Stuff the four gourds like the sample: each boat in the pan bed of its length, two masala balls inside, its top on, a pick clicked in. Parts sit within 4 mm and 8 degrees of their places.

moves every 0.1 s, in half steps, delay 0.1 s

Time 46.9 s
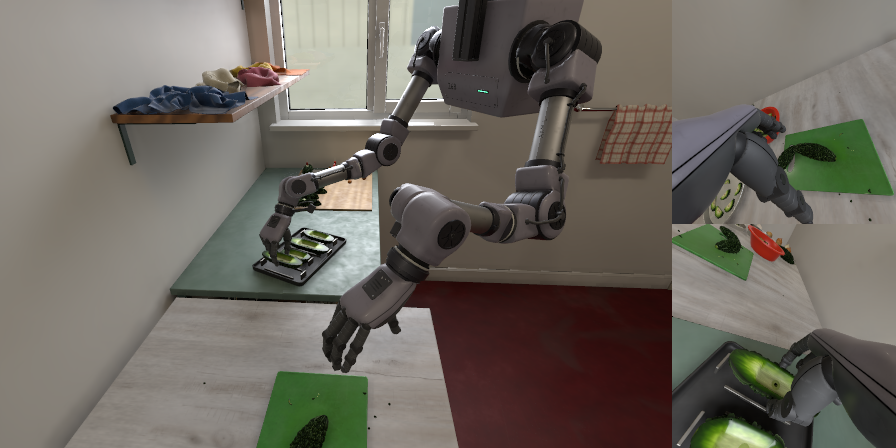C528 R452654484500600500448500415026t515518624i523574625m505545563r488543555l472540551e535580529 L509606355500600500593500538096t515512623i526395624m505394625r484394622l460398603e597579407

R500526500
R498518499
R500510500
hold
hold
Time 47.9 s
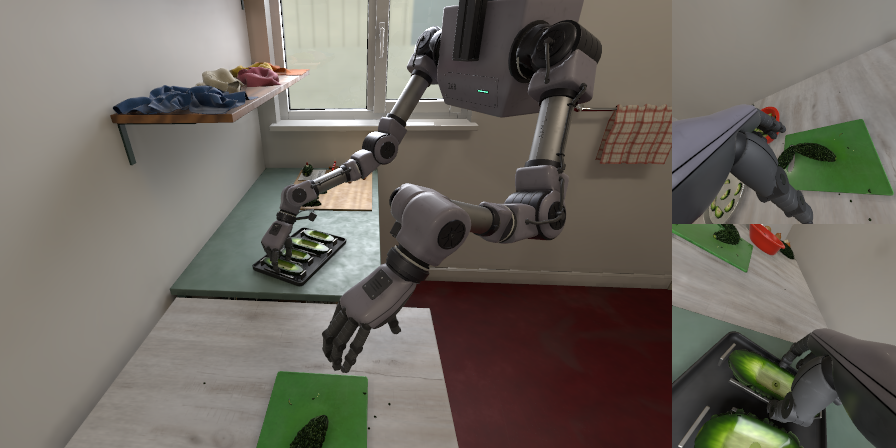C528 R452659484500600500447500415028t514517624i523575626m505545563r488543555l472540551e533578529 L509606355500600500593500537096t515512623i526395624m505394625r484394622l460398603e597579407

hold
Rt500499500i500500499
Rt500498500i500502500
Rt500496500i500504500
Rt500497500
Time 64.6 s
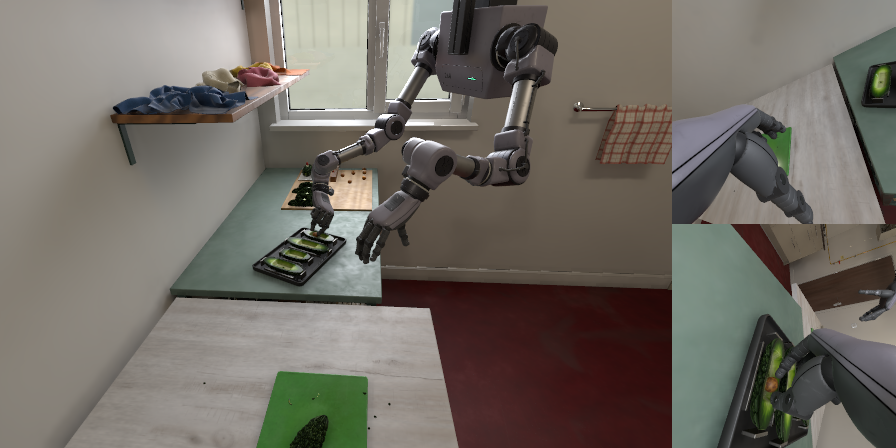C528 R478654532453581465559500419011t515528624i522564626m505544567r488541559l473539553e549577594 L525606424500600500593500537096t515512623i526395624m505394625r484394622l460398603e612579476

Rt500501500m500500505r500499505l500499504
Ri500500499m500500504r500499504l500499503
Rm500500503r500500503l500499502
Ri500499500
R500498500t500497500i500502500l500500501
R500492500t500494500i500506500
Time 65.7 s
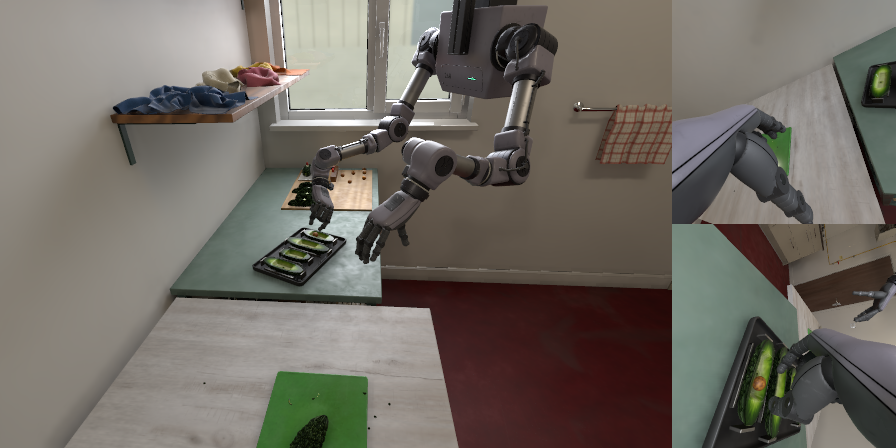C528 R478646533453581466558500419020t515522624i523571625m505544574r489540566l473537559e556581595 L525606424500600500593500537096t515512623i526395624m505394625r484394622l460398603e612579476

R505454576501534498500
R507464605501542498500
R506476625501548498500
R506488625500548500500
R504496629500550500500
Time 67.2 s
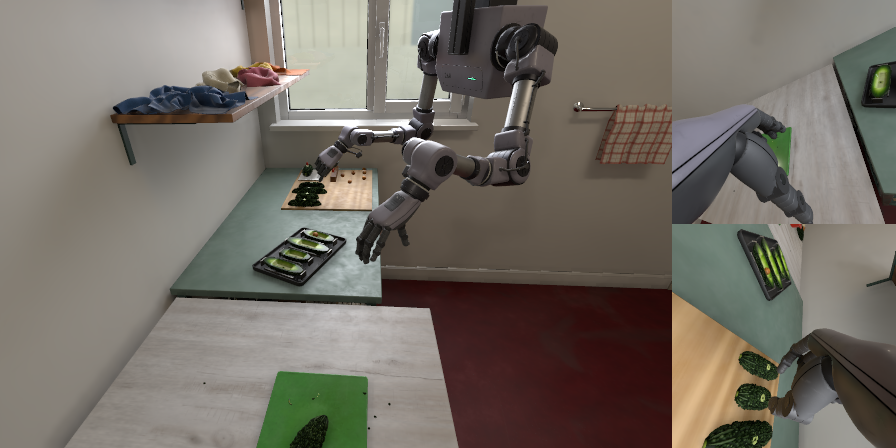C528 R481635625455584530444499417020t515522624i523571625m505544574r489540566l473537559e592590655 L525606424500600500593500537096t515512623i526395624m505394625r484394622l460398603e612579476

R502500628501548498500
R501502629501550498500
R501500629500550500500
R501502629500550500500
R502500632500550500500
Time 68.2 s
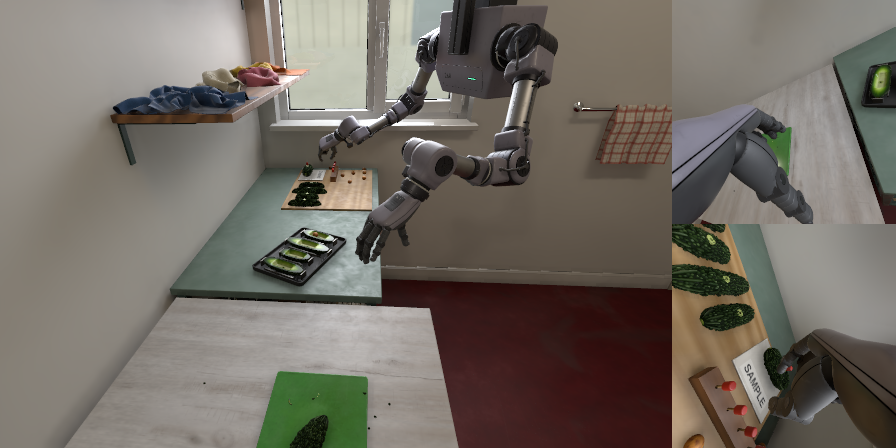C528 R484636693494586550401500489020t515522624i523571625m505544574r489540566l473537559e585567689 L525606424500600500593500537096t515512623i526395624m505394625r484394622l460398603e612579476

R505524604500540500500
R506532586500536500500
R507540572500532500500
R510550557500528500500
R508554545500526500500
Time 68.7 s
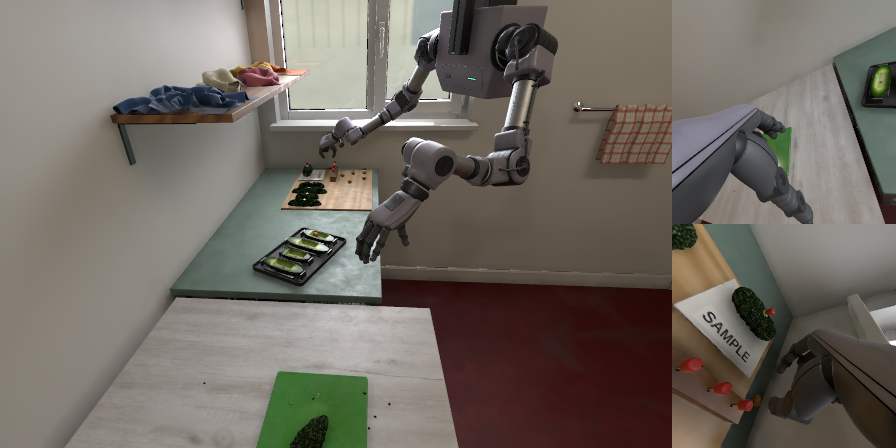C528 R486643717511587548402500522020t515522624i523571625m505544574r489540566l473537559e579570685 L525606424500600500593500537096t515512623i526395624m505394625r484394622l460398603e612579476

R507552527500520500500
R506542518501512498500
R505526508
R503510502
hold
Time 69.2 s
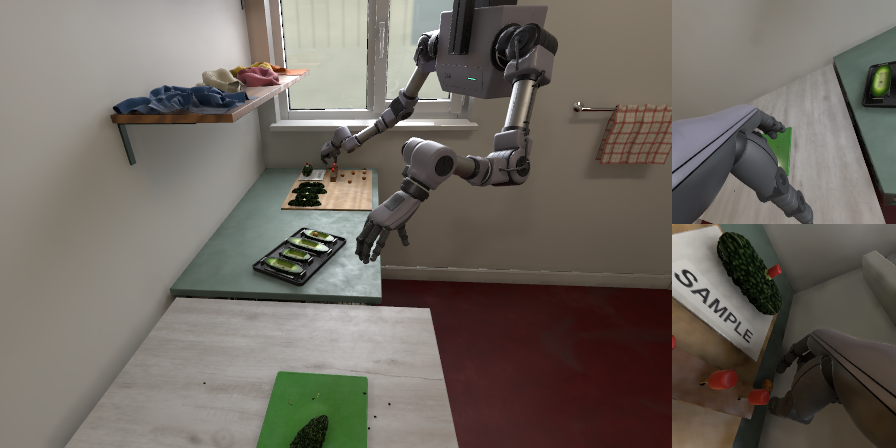C528 R487653723517587547406500534020t515522624i523571625m505544574r489540566l473537559e574575678 L525606424500600500593500537096t515512623i526395624m505394625r484394622l460398603e612579476

hold
hold
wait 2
R494510506t501501500i500499500
R488520512t501506499i500495499m500500499r500500499l500500499
R490528517499500502500t500501500i500499500m500500501r500500501l500500501
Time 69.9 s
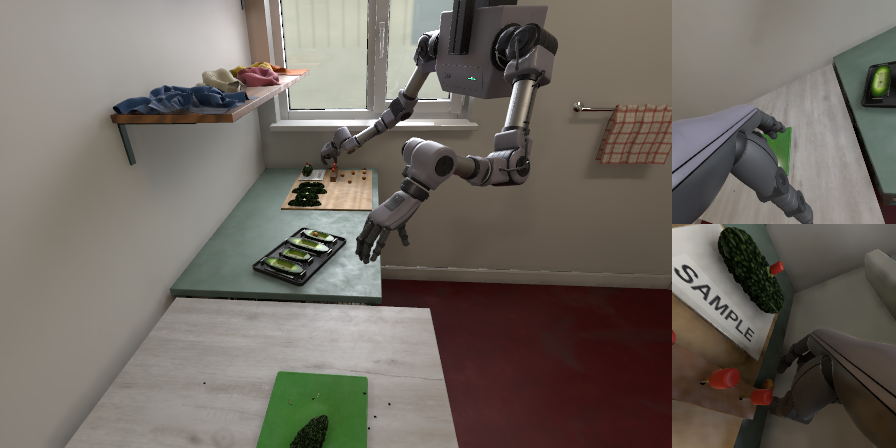C528 R487655724517587547406500534018t515524624i522569625m505544574r489540566l473537559e572576676 L525606424500600500593500538096t515512623i526395624m505394625r484394622l460398603e612579476

R494530517t500502500i500499500m500500501r500499500l500500501
R501528517t500498501i500502501r500500501
R503520511
R501512505
hold
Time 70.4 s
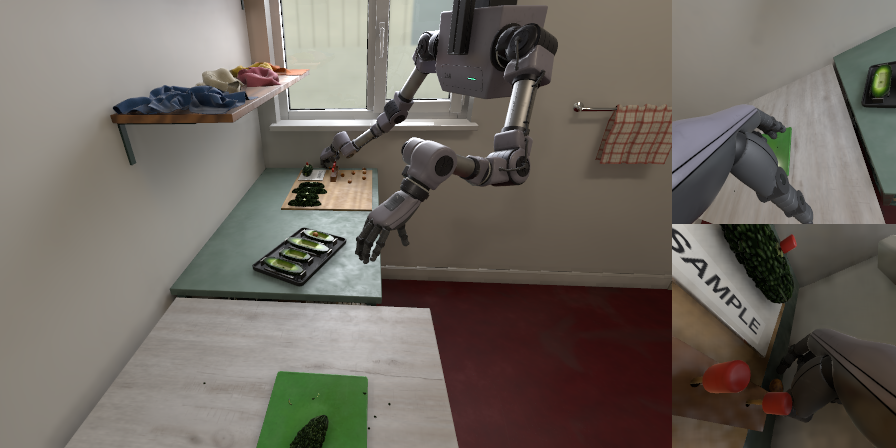C528 R486661727517587546406500534018t515524625i522569626m505544575r489540566l473537560e566578671 L525606424500600500593500537096t515512623i526395624m505394625r484394622l460398603e612579476

hold
Ri500501500
Rt500503500i500498500
Rt500506500i500495500
Rt500506500
Rt500505500i500494500
Rt500505500i500494500
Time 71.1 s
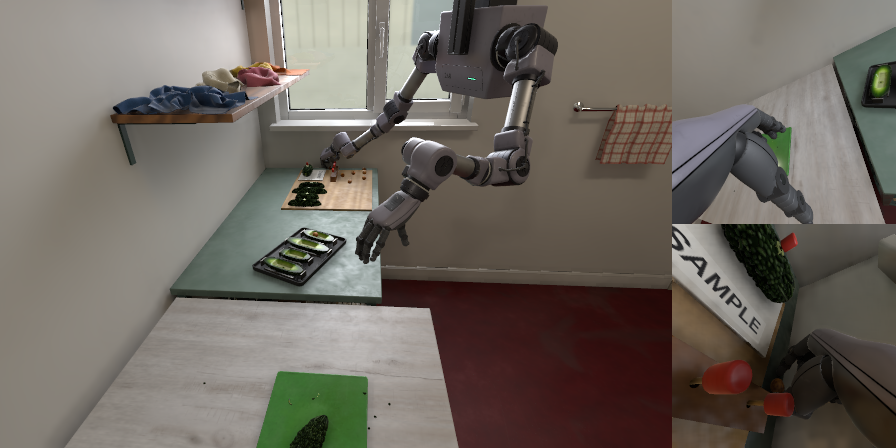C528 R486661727516587547406500534010t515529625i522565626m505544575r489540566l473537560e566578671 L525606424500600500593500537096t515512623i526395624m505394625r484394622l460398603e612579476

Rt500505500i500494500
R503500499t500501499i500497499
Rt501505498i500494498m500500499r500500499l500500499
Rt501510497i499490496m500500497r500500497l500500497
Rt501507498i500494498
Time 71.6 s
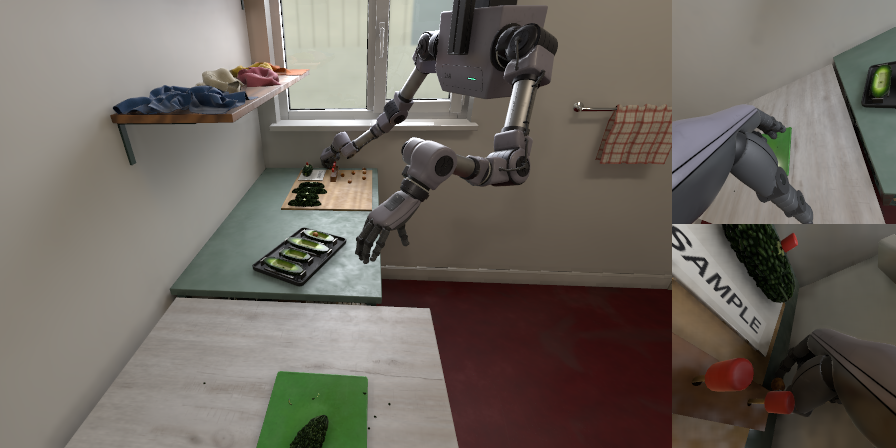C528 R486661727517587547406500534006t515531624i522561626m505544574r489540566l473538559e566578671 L525606424500600500593500537096t515512623i526395624m505394625r484394622l460398603e612579476

R498498499t501505499i500495499m500500497r500500497l500500497
R498486496m500500497r500500497l500500498
R496474491m500500497r500500497l500500498
R496464488500498500500m500500497l500501498
R495460485500494500500t502505499r500501498
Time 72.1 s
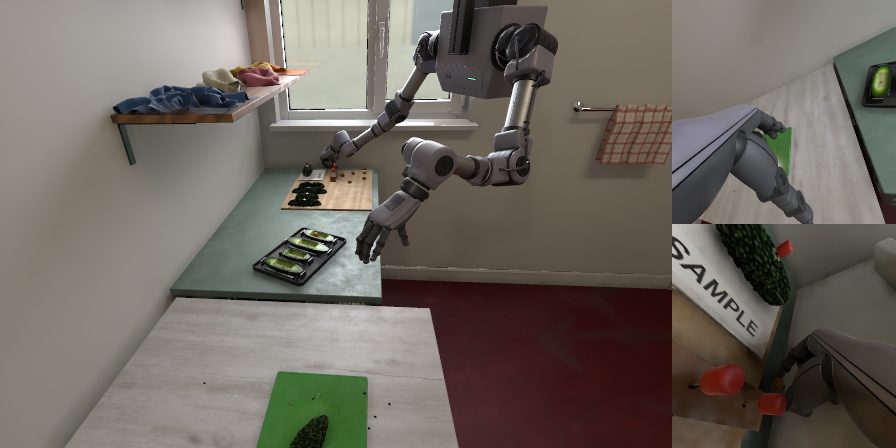C528 R486658726516587547406500534006t514532624i522561626m505544569r489540561l473538555e570576675 L525606424500600500593500537096t515512623i526395624m505394625r484394622l460398603e612579476

R495456481500488500500
R494454475500482500500
R496456467500478500500i499494498m500500499
R497458458500476500500t501507498i499493497l500501499
R497460447498476499500t501508498i499492497m500500498r500501499
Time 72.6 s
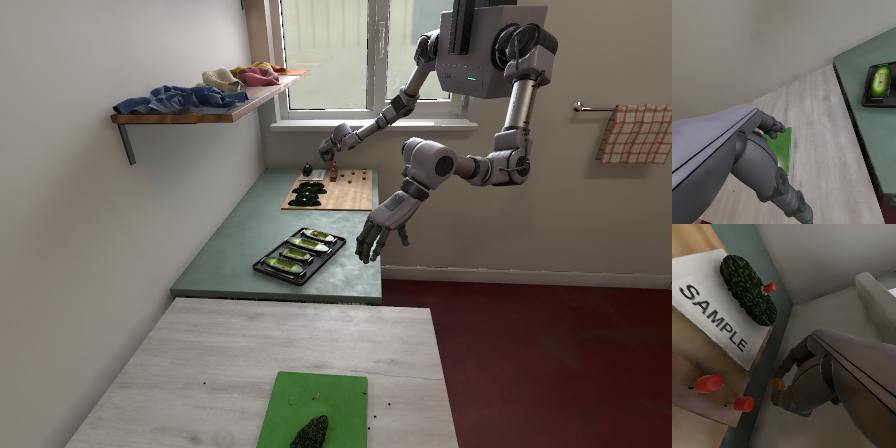C528 R484646719509587549402499520006t515531624i522561626m505544567r488541559l473538554e579570685 L525606424500600500593500537096t515512623i526395624m505394625r484394622l460398603e612579476

R496462437498472499500t501510497i499492497m500501497r500501498l500501498
R498466419498466499500t502511497i499491497r500501498l500501498
R502472405500462500500t503511497i499489497m500501498r500501498
R501478386500456500500i499489496
R503486376500452500500m500500499r500500499l500500499
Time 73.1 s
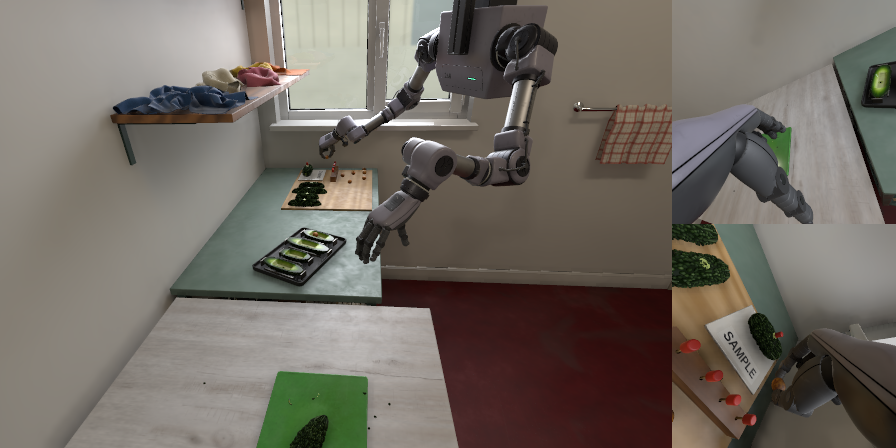C528 R483637699495587550400499491005t514532624i522560626m505545564r488543557l472540552e585566691 L525606424500600500593500537096t515512623i526395624m505394625r484394622l460398603e612579476

R503494368498450499500
R505500369498448499500
R502500373498450499500
R502500373500450500500
R502500370500450500500
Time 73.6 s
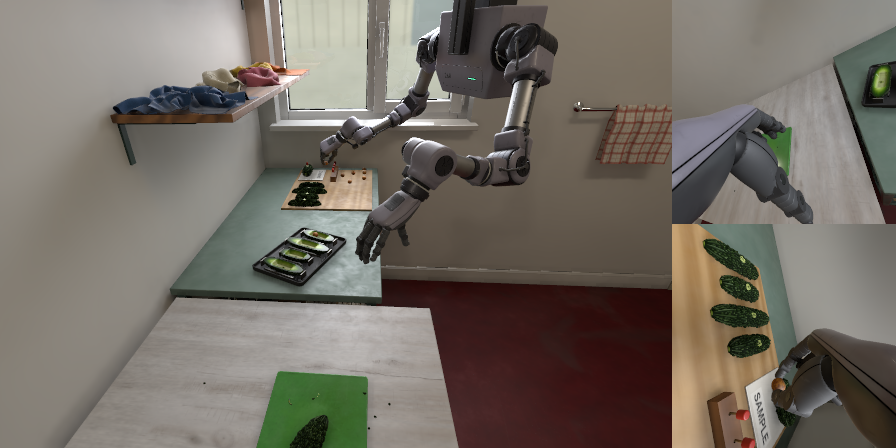C528 R484636665474587543414500448005t514532624i522560625m505545563r488543556l472540551e592576680 L525606424500600500593500537096t515512623i526395624m505394625r484394622l460398603e612579476

R503502368498450499500
R502502373498450499500
R502500370498448499500
R502500370498450499500
R501500367498450499500
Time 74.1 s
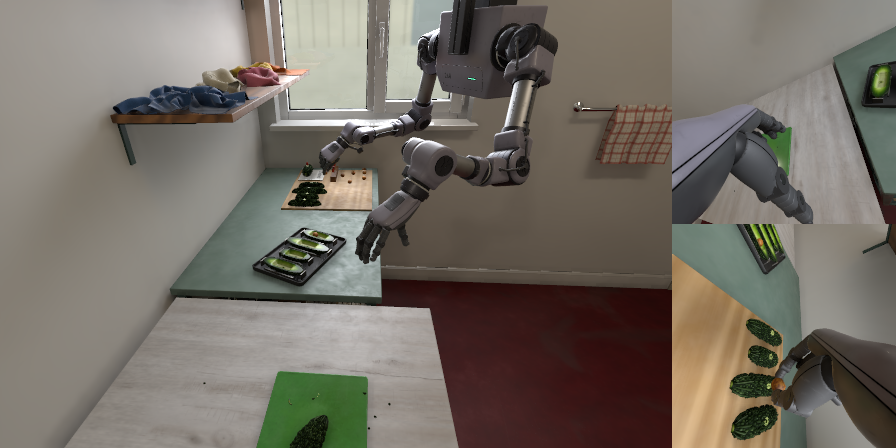C528 R484636632458586528445501416005t514532624i522560625m505545563r488543556l472540551e592588661 L525606424500600500593500538096t515512623i526395624m505394625r484394622l460398603e612579476

R501502367498448499500
R500500369498448499500
R499500371498448499500
R501500372498450499500
R500500369498448499500
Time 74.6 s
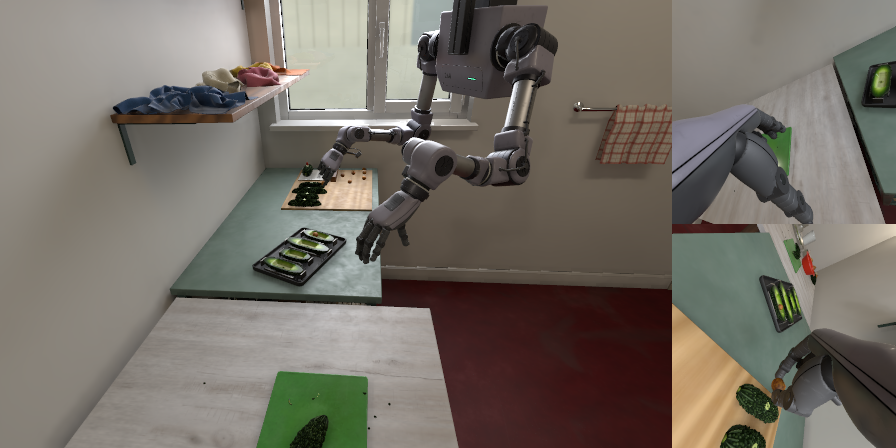C528 R484636598450586507488501401005t514532624i522560625m505545563r488543556l472540551e585594636 L525606424500600500593500538096t515512623i526395624m505394625r484394622l460398603e612579476

R500500369499448497500
R500500373499450497500
R501500372498450499500
R499502371498450499500
R498504372500452500500
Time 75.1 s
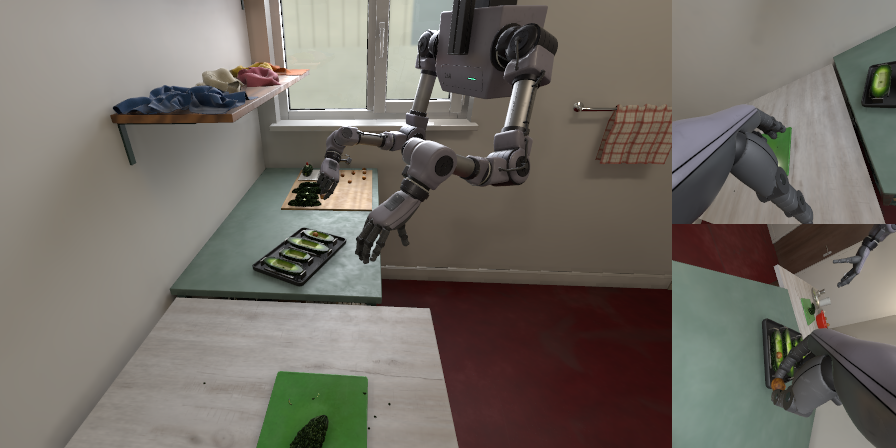C528 R484636563453586484533500406005t514532624i522560625m505545563r488543556l472540551e572592611 L525606424500600500593500538096t515512623i526395624m505394625r484394622l460398603e612579476

R498508372500450500500
R500516376501450498500
R500530397501456498500
R498544419498462499500
R500548458498474499500
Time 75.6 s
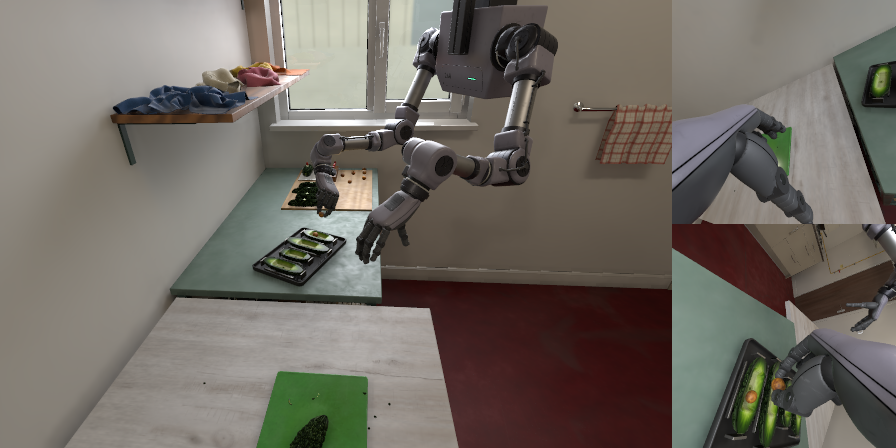C528 R484641532464587466569500428005t514532624i522560625m505545563r488543556l472540551e552577591 L525606424500600500593500538096t515512623i526395624m505394625r484394622l460398603e612579476

R500542488500486500500
R502528504t504512497i499490497
R501510503
Rt503510497i499492497
Rt502505499i499494498
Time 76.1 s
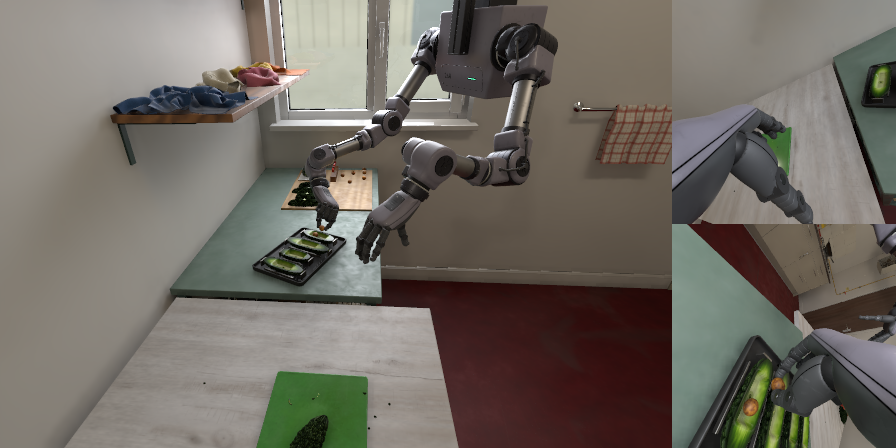C528 R484648528467587462576500435005t515533624i522561626m505545563r488543556l472540551e546572590 L525606424500600500593500537096t515512623i526395624m505394625r484394622l460398603e612579476

Rt502504499i500495498m500500502r500500501l500500501
Rm500499503r500499502l500499502
hold
Rr500499502l500499502
hold
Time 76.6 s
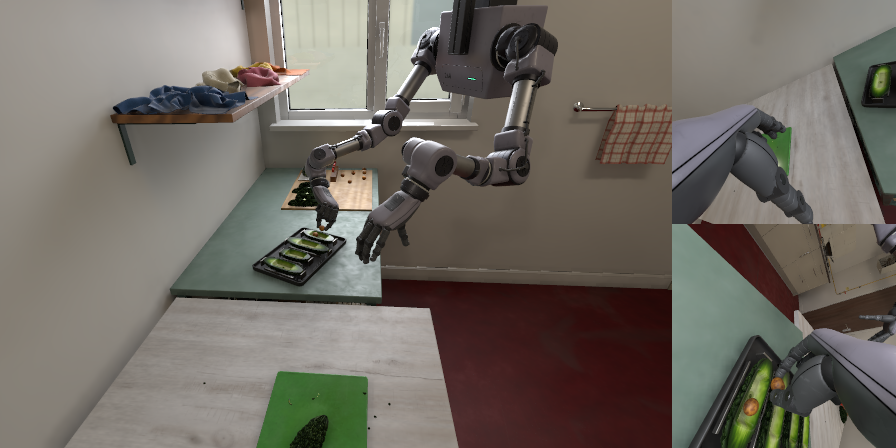C528 R484648528467587462575500434006t516532624i522561625m505544566r488542559l473539553e546572590 L525606424500600500593500537096t515512623i526395624m505394625r484394622l460398603e612579476

hold
R501514503
R501530503
R499532502
R499524502t500506499m500500501
R499512502t500507498i499493498
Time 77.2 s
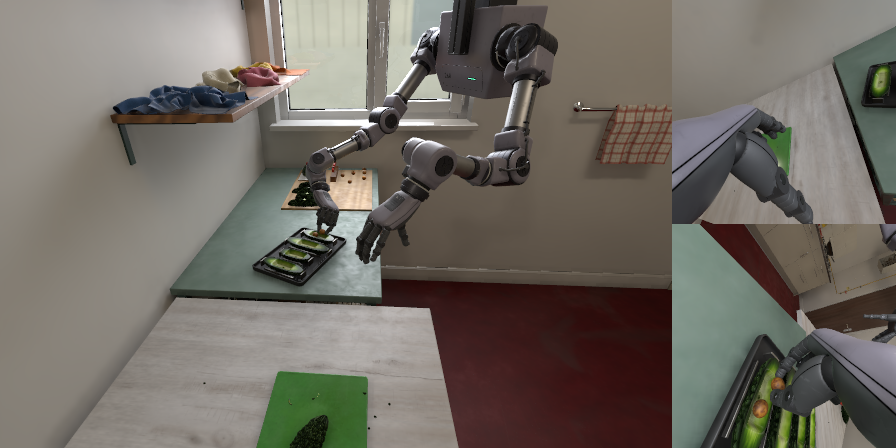C528 R484653529467587462575500434006t516532624i522561625m505544566r488541559l473539554e541567589 L525606424500600500593500538096t515512623i526395624m505394625r484394622l460398603e612579476

Rt500505499i499495499
hold
hold
Rt501504499i499497499
Rt501502500i500499500
Rt500499500i500501500
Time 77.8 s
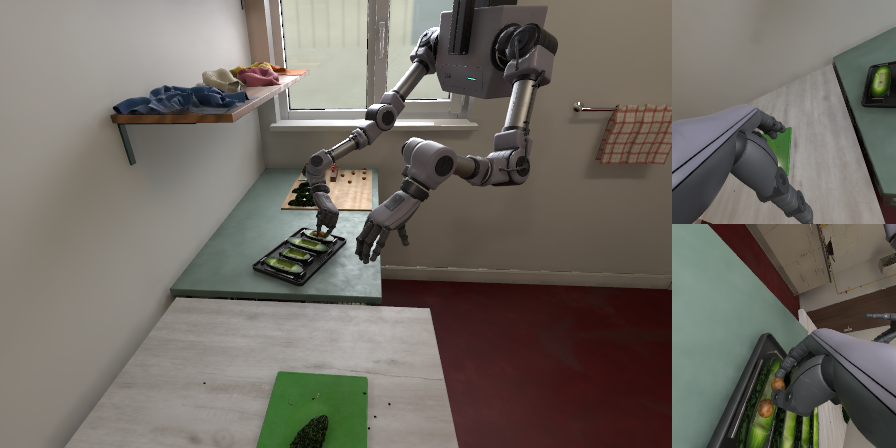C528 R484654529467587462575500434006t515531625i522561626m505544567r488541559l473539554e540567589 L525606424500600500593500537096t515512623i526395624m505394625r484394622l460398603e612579476

hold
Ri500501500
Rt500499500i500502500
Rt500498500i500503500
Ri500503500
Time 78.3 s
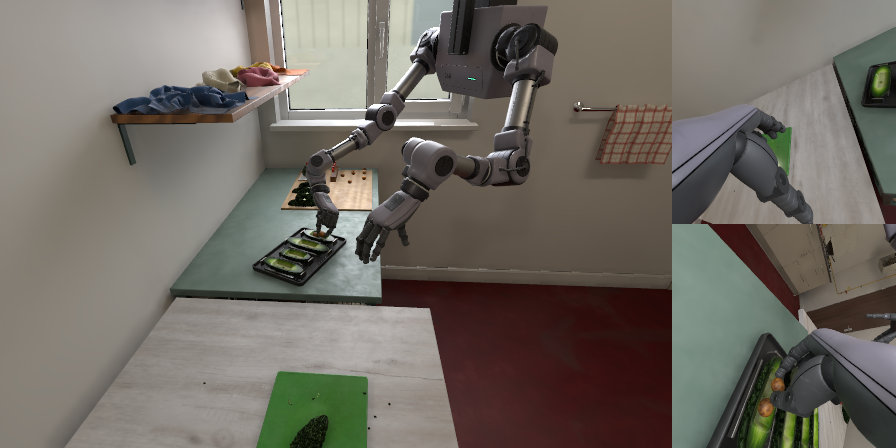C528 R484654529467587462575500434009t515529625i522563625m505544567r488541559l473539554e540567589 L525606424500600500593500537096t515512623i526395624m505394625r484394622l460398603e612579476

Ri500503500
Ri500503500
hold
Ri500503501
hold
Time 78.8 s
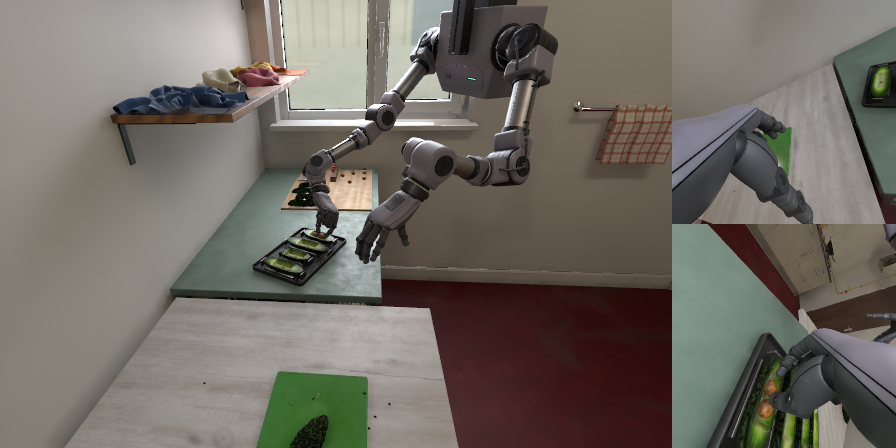C528 R484654529467587462575500434011t515528625i522564625m505544567r488541559l473539554e540567589 L525606424500600500593500537096t515512623i526395624m505394625r484394622l460398603e612579476

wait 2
R501494498t500498500i500504501
R501484498t500495500i501509501m500500503r500499503l500499502
R501472498t500492500i501509500m500499505r500499505l500499504
R500464500t500490499i501508499m500500505r500499505l500499504
R496464500504506498500t500490499i500507499m500500504r500500504l500500503
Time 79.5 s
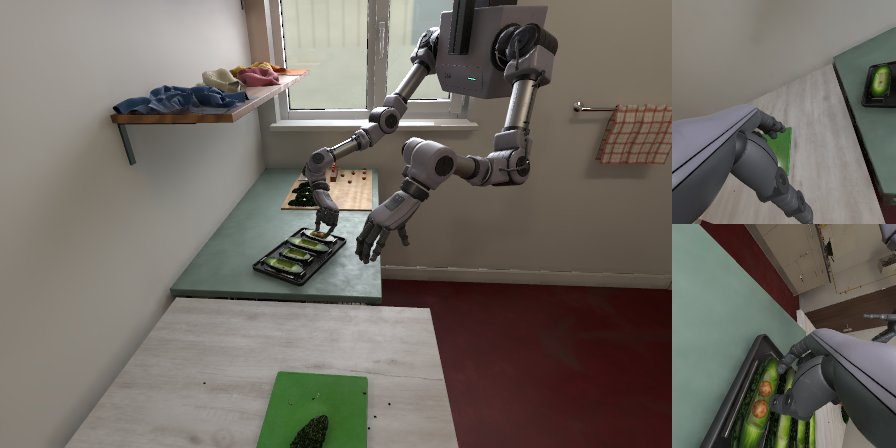C528 R484650529467587462575500434021t515522625i523573626m505543570r489540563l473538556e545572590 L525606424500600500593500537096t515512623i526395624m505394625r484394622l460398603e612579476

R492466498508516495500t500493500r500500502l500500502
R485472493511526493500m500500502
R476476493514536492500r500500501
R466482491518546490500
R459488491520550486500
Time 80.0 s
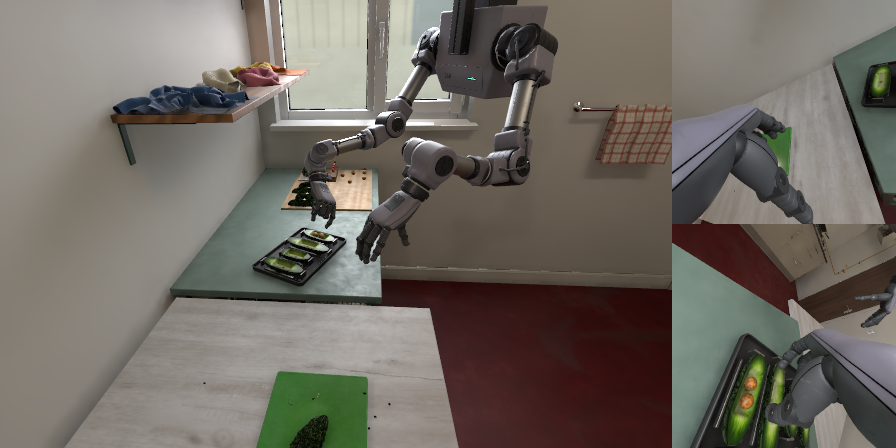C528 R480643528466591478560503420033t515513625i523579625m505544574r489540566l473538559e549573587 L525606424500600500593500537096t515512623i526395624m505394625r484394622l460398603e612579476

R456492495519554481500
R458494503517554480500
R483498516515552479500
R508500526512552479500
R526504530511552478500
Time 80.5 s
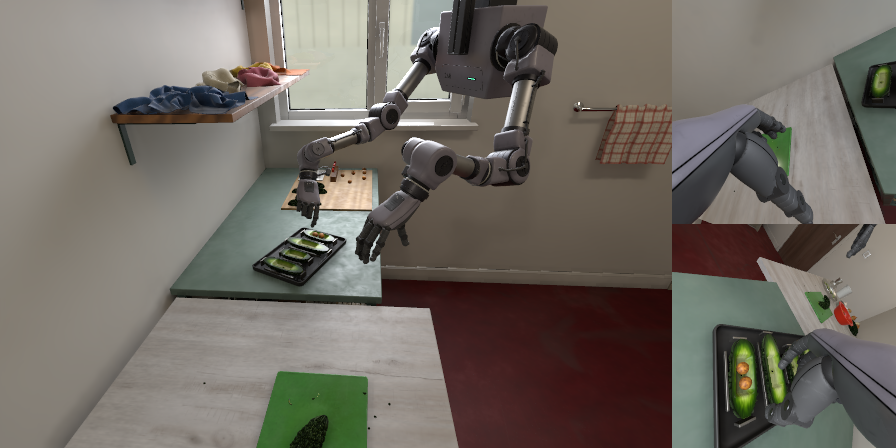C528 R472641531480598507517510402033t515513625i523579625m505544574r489540566l473538559e545567583 L525606424500600500593500537096t515512623i526395624m505394625r484394622l460398603e612579476

R527504528509550477500
R520506524508544479500
R516510519505534484500
R511516513502522489500
R506518509501512494500
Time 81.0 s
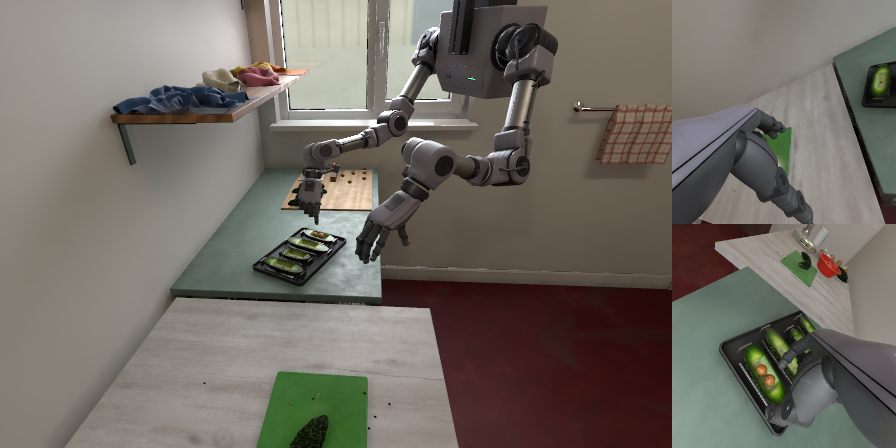C528 R479643537501599516482516403033t515513625i523579625m505544574r489540566l473538559e551573585 L525606424500600500593500537096t515512623i526395624m505394625r484394622l460398603e612579476

R501512505
hold
hold
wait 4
R500510500
R500520500
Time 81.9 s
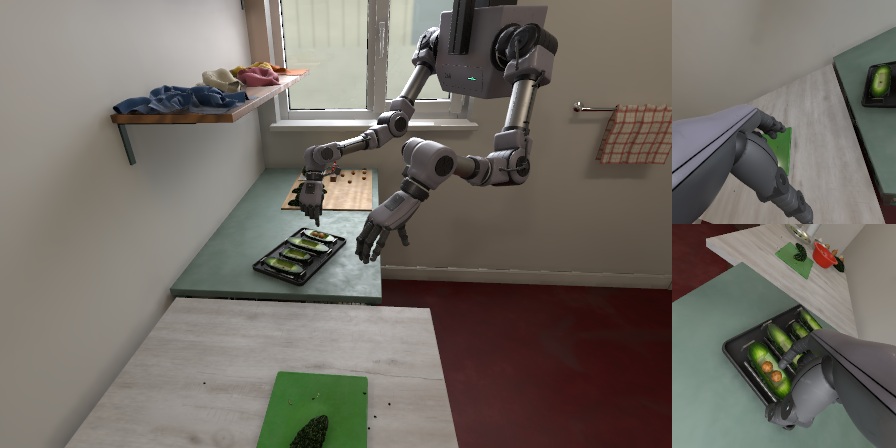C528 R480645538504599517479517404033t515513625i523579625m505544574r489540566l473538559e550573585 L525606424500600500593500537096t515512623i526395624m505394625r484394622l460398603e612579476

R499524502
R497520501
R498520499
R500518500
R500514500
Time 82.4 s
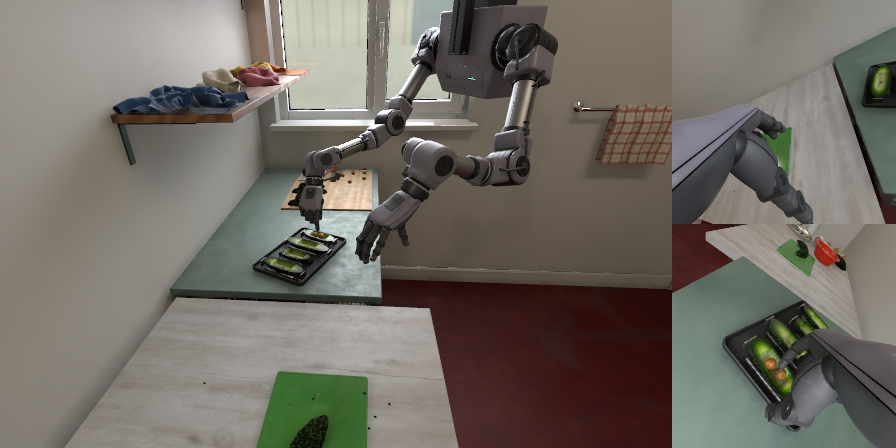C528 R479651538504598517479517404033t515513625i523579625m505544574r489540566l473538559e548571585 L525606424500600500593500537096t515512623i526395624m505394625r484394622l460398603e612579476

R500514500
R500514500
R500512500
R500508500
R500506500
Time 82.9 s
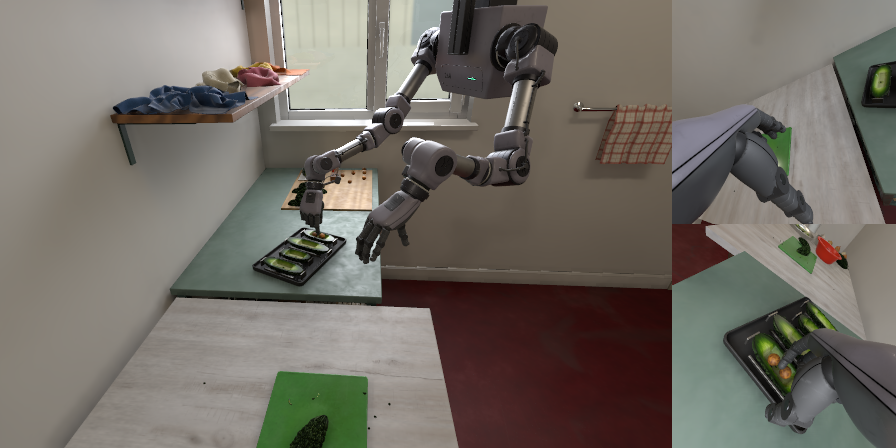C528 R479654538504599517479517404033t515513625i523579625m505544574r489540566l473538559e546569585 L525606424500600500593500537096t515512623i526395624m505394625r484394622l460398603e612579476

hold
hold
hold
R500492500
R500480500
R501466498
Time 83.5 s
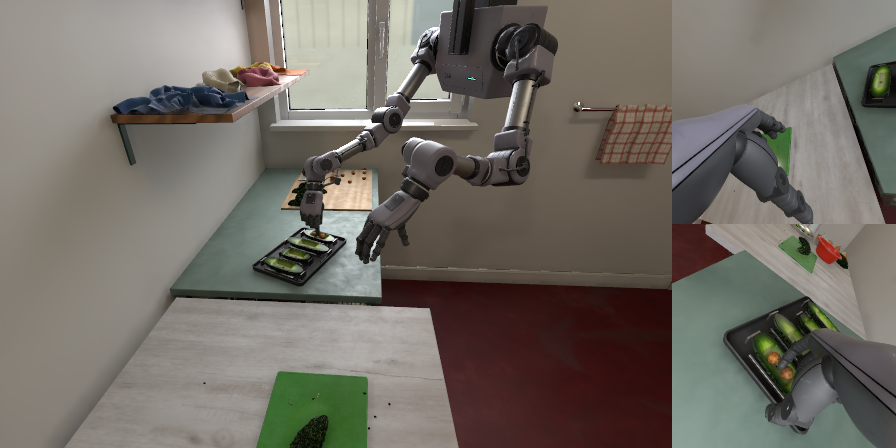C528 R479654538503599517479517404033t515513625i523579625m505544574r489540566l473538559e547570585 L525606424500600500593500537096t515512623i526395624m505394625r484394622l460398603e612579476

R500458500
R502464501
R502470501
hold
R498494499
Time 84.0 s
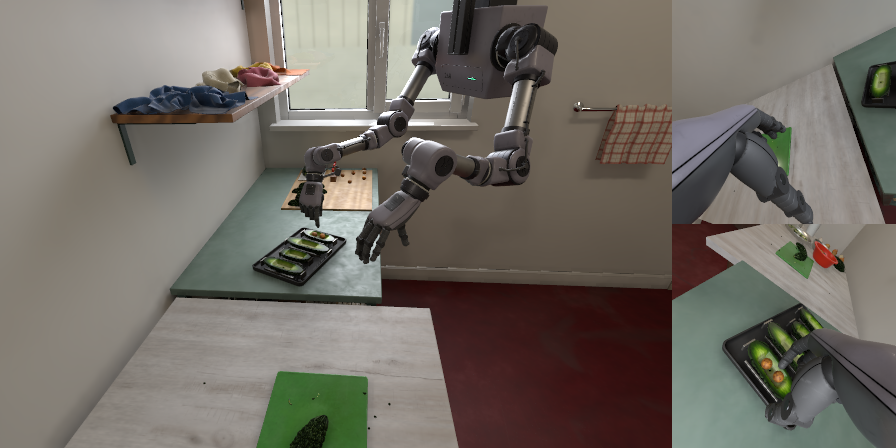C528 R480645538503599517479517404033t515513625i523579625m505544574r489540566l473538559e551573585 L525606424500600500593500537096t515512623i526395624m505394625r484394622l460398603e612579476

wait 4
R500500500
hold
hold
R504494521t501504500i500497500
R507490546500502500500t500506500i499495500
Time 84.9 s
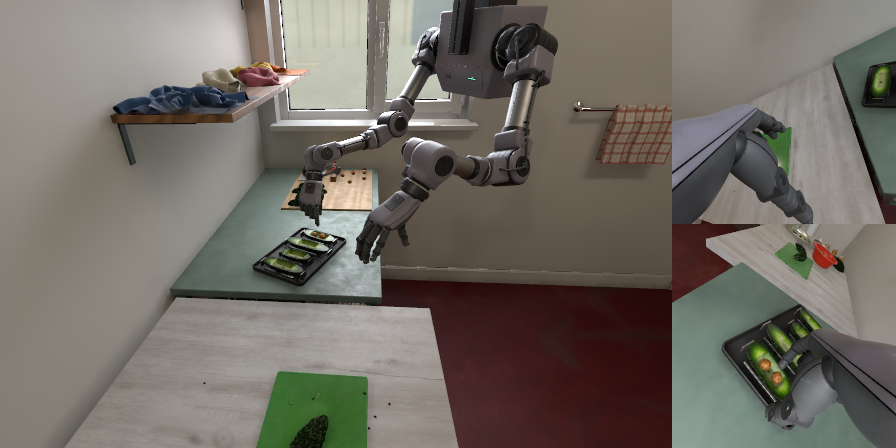C528 R479645538504599517479517404033t515513625i523579625m505544574r489540566l473538559e552574586 L525606424500600500593500537096t515512623i526395624m505394625r484394622l460398603e612579476

R512492577500512504500t500505500
R513496594500522507500t500504500i500496500
R517500614501528510500t500501500i500499500
R517500623502532513500t501505499i500495499m500500499r500500499l500500499
R519500631502534513500t500502500i500498500m500500501r500499500l500500501
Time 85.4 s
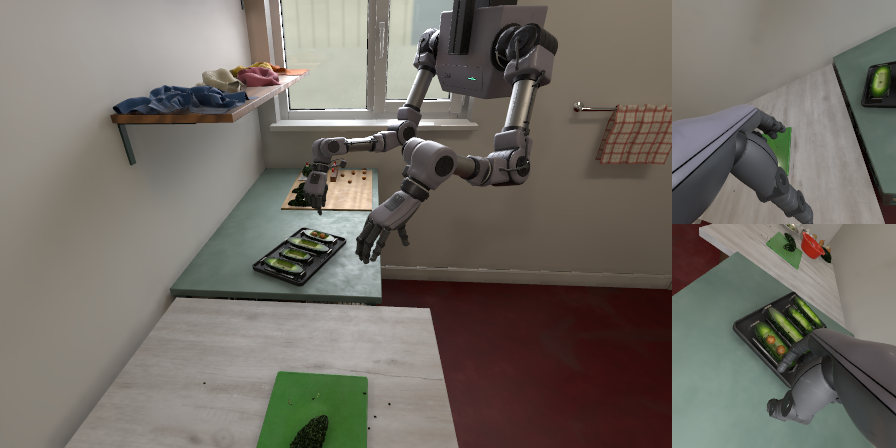C528 R482643561500599516463515408024t515520625i523573625m505544574r489540566l473538559e567588601 L525606424500600500593500537096t515512623i526395624m505394625r484394622l460398603e612579476

R518502628504534512500t500503500i500498500m500500499l500500501
R517502630505534510500t500506499i500495499m500500498r500500498l500500499
R516502627505534510500t500501500i500501500m500499500r500501500l500499500
R519502626506534513500t500498500i500502501m500500501l500500501
R522502626507534511500i500503501r500500501l500500501
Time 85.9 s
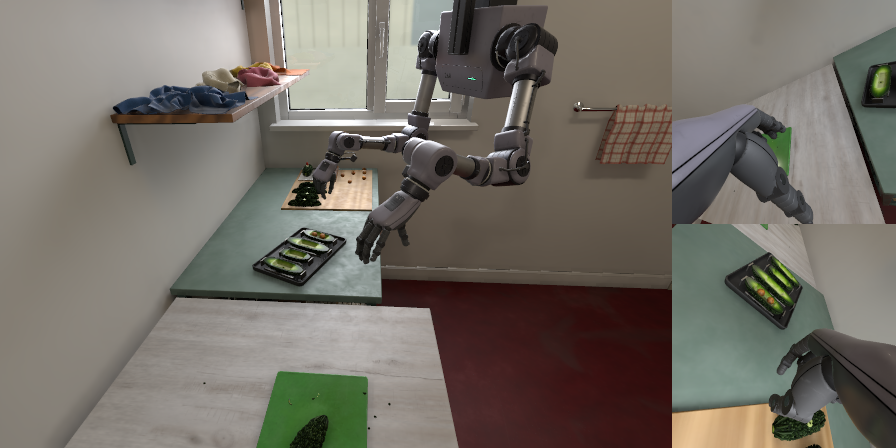C528 R487643595495598520435512425016t515525624i523570625m505543573r489540565l473537559e583595624 L525606424500600500593500537096t515512623i526395624m505394625r484394622l460398603e612579476

R526502626507534511500
R527500624508534510500
R534500626510534511500
R537500621510532511500
R540502618511532509500
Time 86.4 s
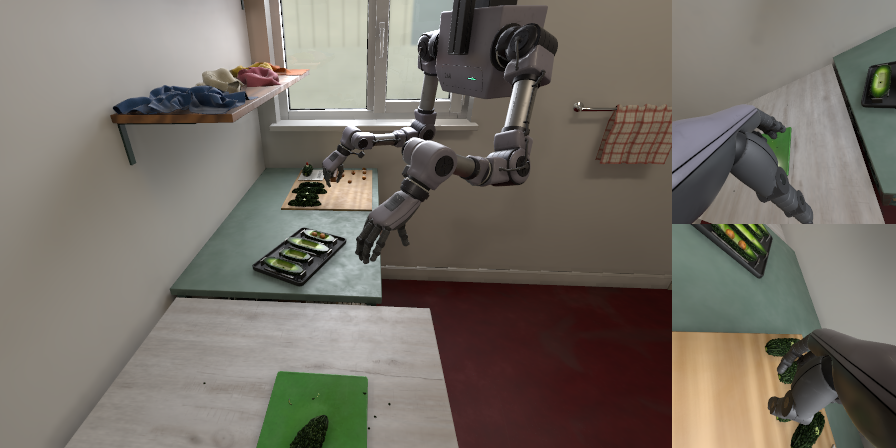C528 R494643627493596529415509448020t515522624i523571625m505544574r489540566l473538560e597592651 L525606424500600500593500537096t515512623i526395624m505394625r484394622l460398603e612579476

R544502620511534509500
R548502621511534509500
R551502616512534507500
R554502612513534506500
R555502610513534506500
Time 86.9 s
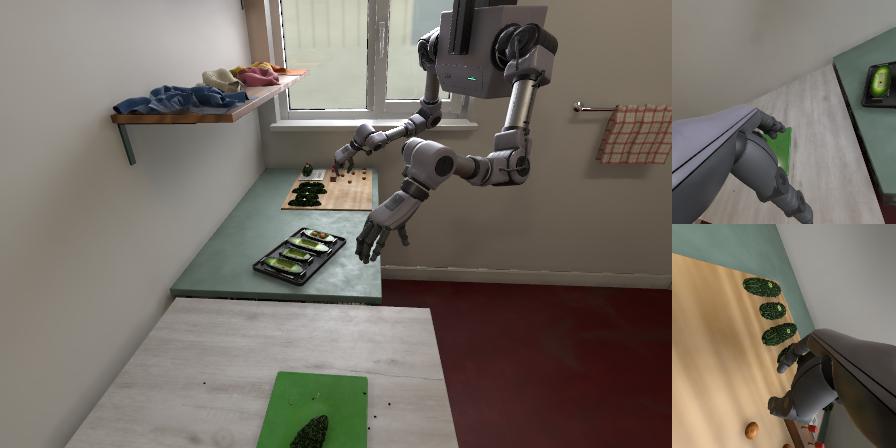C528 R507643659496592539403506477021t515522624i523571625m505544574r489540566l473538560e607578675 L525606424500600500593500537096t515512623i526395624m505394625r484394622l460398603e612579476

R557502614513534506500
R555502613513534506500
R554504612512534503500
R551508608512532503500
R547512604513530501500
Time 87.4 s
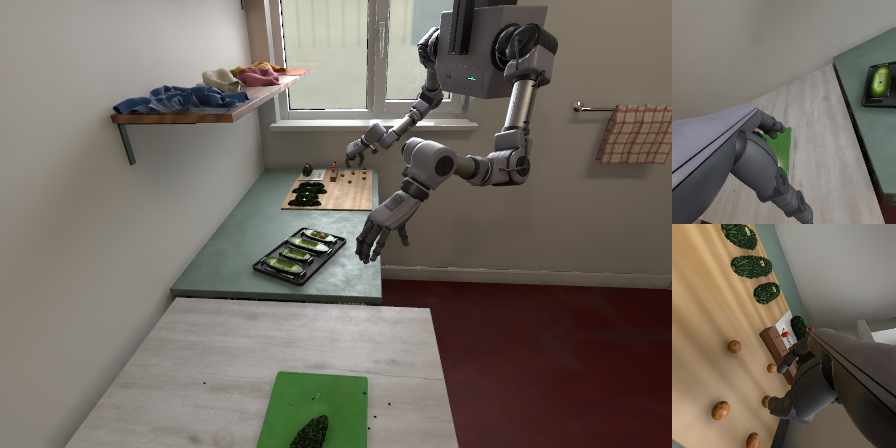C528 R522644688506587549400503507021t515522624i523571625m505544574r489540566l473538560e610561693 L525606424500600500593500537096t515512623i526395624m505394625r484394622l460398603e612579476

R546520598512530500500
R540530588512528500500
R534536572512524500500
R524540550507518500500
R513536529504510500500
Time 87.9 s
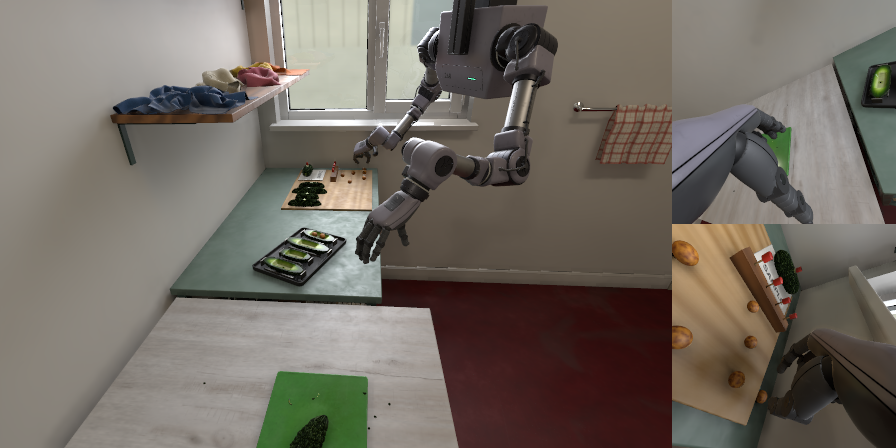C528 R533650711518582554405500531021t515522624i523571625m505544574r489540566l473538560e610561693 L525606424500600500593500537096t515512623i526395624m505394625r484394622l460398603e612579476

R503522511
R501508503
R500500500500500500500
hold
R500500500
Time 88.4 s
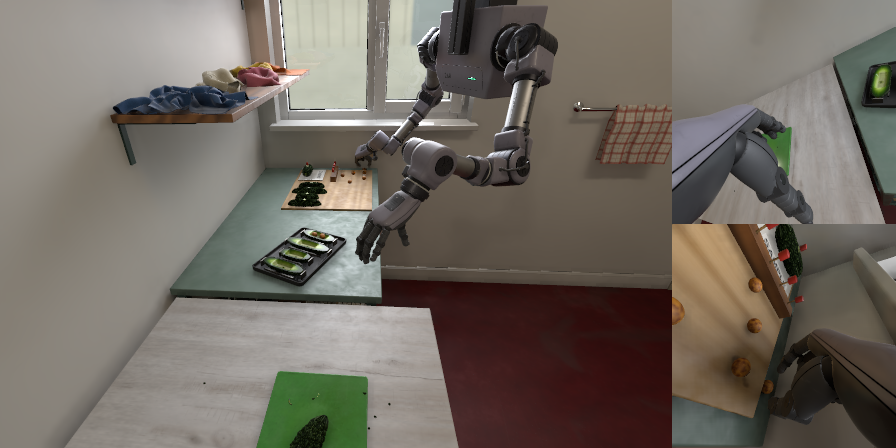C528 R534654714520581555406500534021t515522624i523571625m505544574r489540566l473538560e610563691 L525606424500600500593500537096t515512623i526395624m505394625r484394622l460398603e612579476

hold
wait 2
R496510507t500501500i500499500
R493518515t500504500i500497500
R496524518t500508499i499493499m500500498r500500498l500500498
R499528521t500501500i500499500m500500501r500500501l500500499
